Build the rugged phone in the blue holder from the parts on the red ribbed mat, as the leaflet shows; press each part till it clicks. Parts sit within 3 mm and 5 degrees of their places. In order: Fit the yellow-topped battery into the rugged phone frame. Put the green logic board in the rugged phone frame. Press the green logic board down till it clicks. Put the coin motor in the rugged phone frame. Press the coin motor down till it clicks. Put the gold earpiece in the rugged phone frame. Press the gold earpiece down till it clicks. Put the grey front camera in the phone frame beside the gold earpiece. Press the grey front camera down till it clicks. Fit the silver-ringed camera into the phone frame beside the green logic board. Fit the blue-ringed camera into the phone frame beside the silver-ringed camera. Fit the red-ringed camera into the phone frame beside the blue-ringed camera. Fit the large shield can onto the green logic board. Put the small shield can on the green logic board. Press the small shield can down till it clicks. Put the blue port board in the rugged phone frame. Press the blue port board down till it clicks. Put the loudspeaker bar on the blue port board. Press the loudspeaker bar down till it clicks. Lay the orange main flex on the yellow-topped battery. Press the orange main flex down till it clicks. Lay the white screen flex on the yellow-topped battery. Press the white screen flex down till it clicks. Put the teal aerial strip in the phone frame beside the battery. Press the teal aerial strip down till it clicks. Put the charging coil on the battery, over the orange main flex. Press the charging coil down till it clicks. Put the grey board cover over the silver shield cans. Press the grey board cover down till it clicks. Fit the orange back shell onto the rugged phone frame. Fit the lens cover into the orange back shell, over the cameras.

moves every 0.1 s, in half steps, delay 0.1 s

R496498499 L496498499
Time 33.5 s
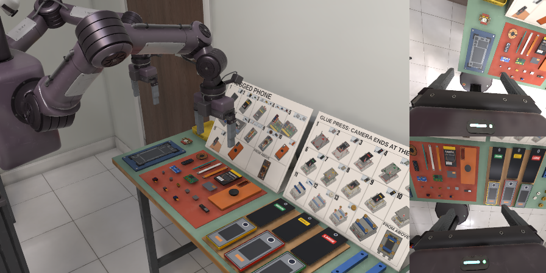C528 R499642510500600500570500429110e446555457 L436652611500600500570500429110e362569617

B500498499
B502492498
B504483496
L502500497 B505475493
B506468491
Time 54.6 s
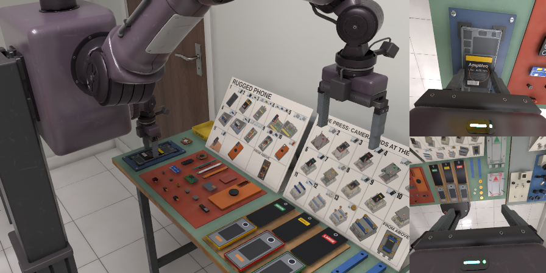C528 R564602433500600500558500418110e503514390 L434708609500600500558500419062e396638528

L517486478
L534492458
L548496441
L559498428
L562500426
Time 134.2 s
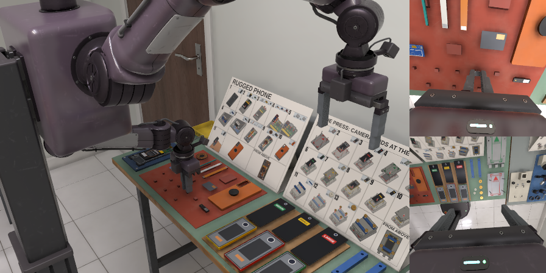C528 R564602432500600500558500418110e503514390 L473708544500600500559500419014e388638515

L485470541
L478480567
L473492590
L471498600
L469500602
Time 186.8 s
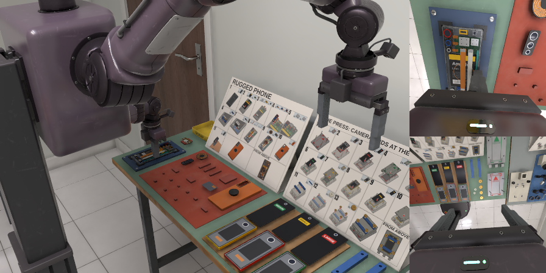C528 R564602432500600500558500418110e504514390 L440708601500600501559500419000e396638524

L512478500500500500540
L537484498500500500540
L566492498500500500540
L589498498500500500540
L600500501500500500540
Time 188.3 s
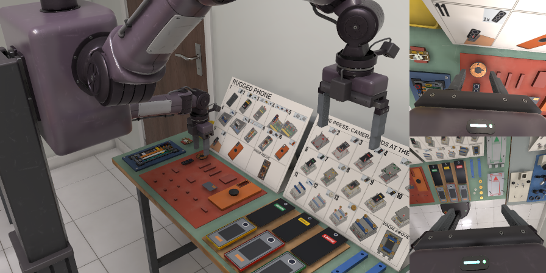C528 R564602433500600500558500418110e503514389 L484705602499600500559500419056e419631541

hold
L500510500501500498500
L501520498
L498520499
L497516501
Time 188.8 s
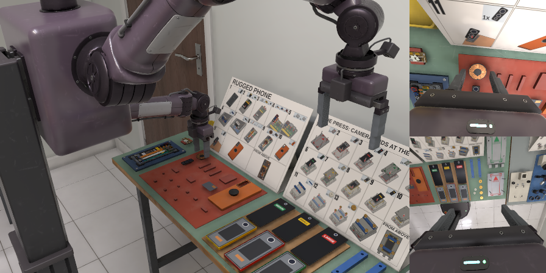C528 R564602432500600500558500418110e503514389 L484707601500600500558500419056e419630542

L497510501
L497506501
hold
L497500498
L497500498498500499485
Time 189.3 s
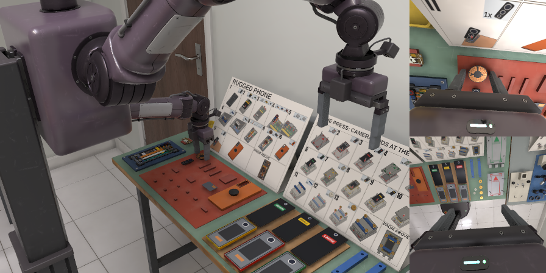C528 R564602432500600500558500418110e503514389 L484710602500600500559500419056e420630542

hold
hold
L497498501
hold
hold
L497498501500500500494
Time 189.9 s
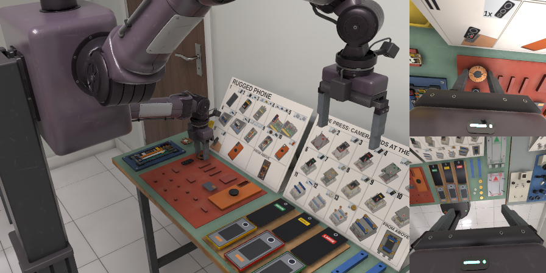C528 R564602433500600500558500418110e503514389 L484710602501600499558499419045e420630542

L497490501
L493480500
L477472502
L456470505
L427480510
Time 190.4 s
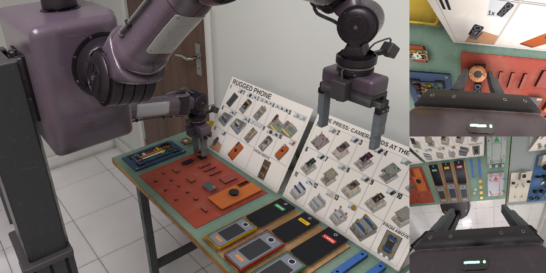C528 R564602432500600500558500418110e503514389 L481705602501600500559499419045e418631541

L405492514
L395498515500500500500
L395502515
L398504514
L400504514
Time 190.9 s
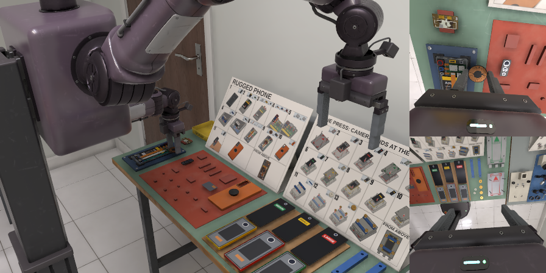C528 R564602433500600500558500418110e503514390 L455704606501600500558499419045e404637533

L411506512
L427508510
L451506506
L473504504
L489502502
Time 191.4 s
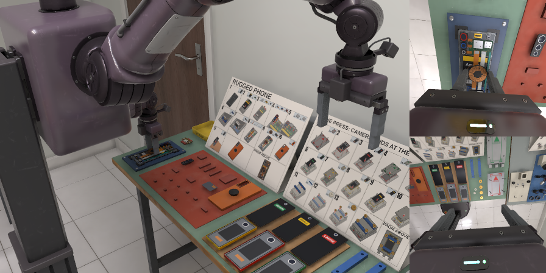C528 R564602433500600500558500418110e503514390 L436705608501600500558499419045e398638527

hold
hold
hold
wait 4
L497504501
L496508499
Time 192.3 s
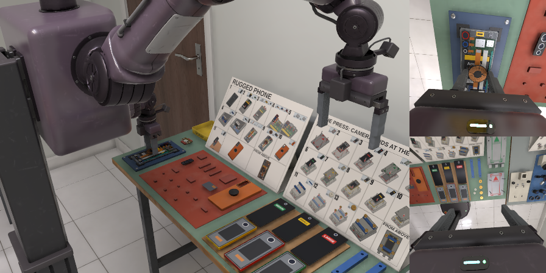C528 R564602433500600500558500418110e503514390 L435706608500600500558500419045e397638527

L496506499502500501500
L497506501502500501510
L497504501500500500505
hold
hold
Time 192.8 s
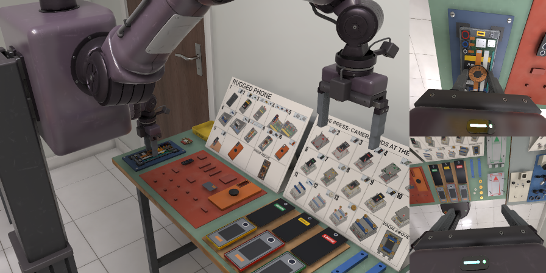C528 R564602433500600500558500418110e503514390 L435708608500600500558500419045e397638528

hold
hold
L498498499
L498492499
L498488499
hold
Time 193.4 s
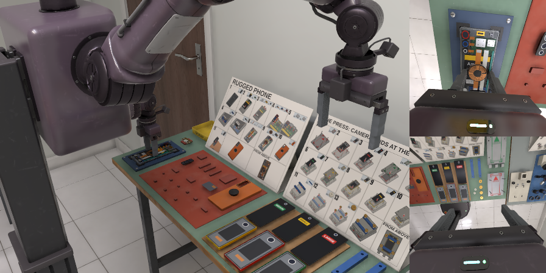C528 R564602433500600500558500418110e503514390 L435707608500600500558500419050e397638527

hold
L499500502500500500460
L499498502500500500460
L497498501501500498460
hold
